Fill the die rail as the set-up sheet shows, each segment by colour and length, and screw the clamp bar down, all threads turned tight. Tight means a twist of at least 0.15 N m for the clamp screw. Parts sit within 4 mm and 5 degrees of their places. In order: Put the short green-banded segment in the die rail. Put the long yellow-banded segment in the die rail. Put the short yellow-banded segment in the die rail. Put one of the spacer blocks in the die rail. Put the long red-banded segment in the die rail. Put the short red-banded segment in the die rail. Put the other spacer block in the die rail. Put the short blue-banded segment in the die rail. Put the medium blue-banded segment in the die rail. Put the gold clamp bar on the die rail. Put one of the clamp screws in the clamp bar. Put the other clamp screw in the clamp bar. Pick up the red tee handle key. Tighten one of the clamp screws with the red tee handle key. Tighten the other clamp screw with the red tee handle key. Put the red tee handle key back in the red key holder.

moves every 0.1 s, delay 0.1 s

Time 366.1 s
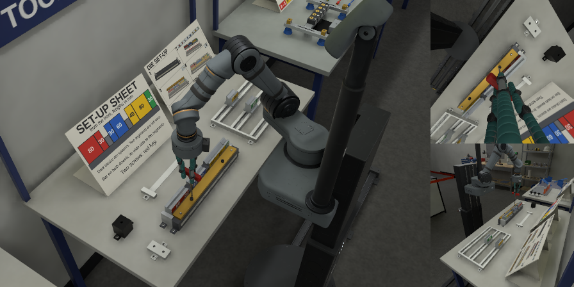C547 R479807502501600500449500414027e519695522

R500500500501489500500
hold
hold
R500502499499500500500
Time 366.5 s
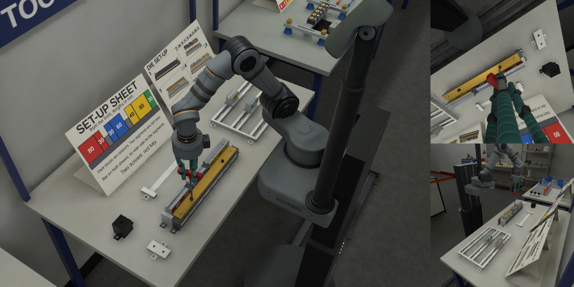C547 R479807502501600501466501406027e518695521

R500505498
R500506499
R499505500500503500500
R498503500500523500500
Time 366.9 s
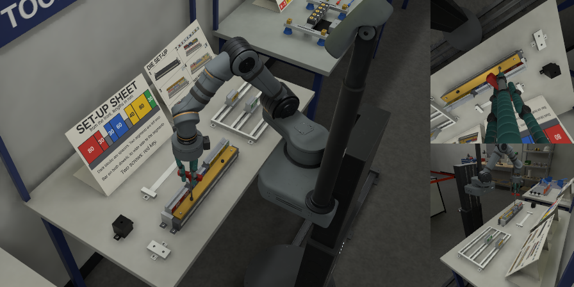C547 R479809502501600500466500406027e518696521

R497502500500544500500
R498502501500552501500
R500502502500554502500
R500502502500554502500e504502502
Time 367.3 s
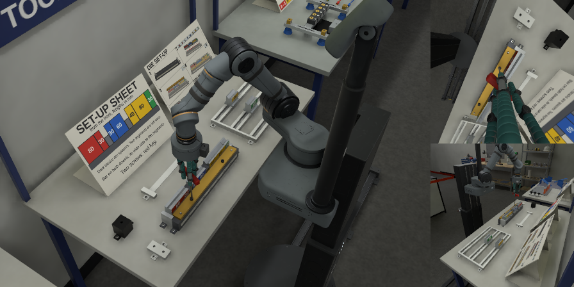C547 R478809502501600500416500446027e517696521

R499502503500554501500
R499502504500555500500
R499502505500554500500
R499502504500554500500
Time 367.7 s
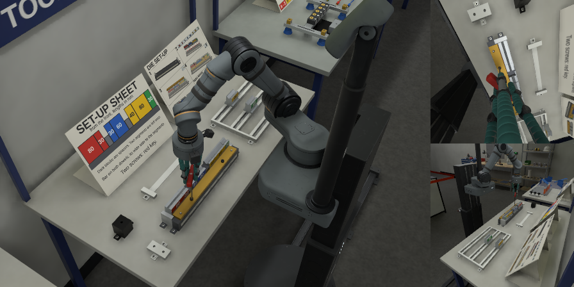C547 R478809503499600500403499525027e519696522

R499502504501555500500
R499502503501555500500
R500502501501554500500e503504501
R501501501501554500500
